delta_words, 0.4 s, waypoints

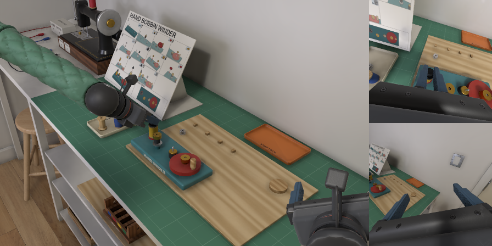R 249 415 457, 34 17 92, 87 -43 -25, 110. L -94 620 973, 58 63 52, 67 0 -74, 15. Camera 716, 0 54 84, 100 -1 0

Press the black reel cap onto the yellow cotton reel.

R near 1 tipaway 0 L up 1 near 1 open 14
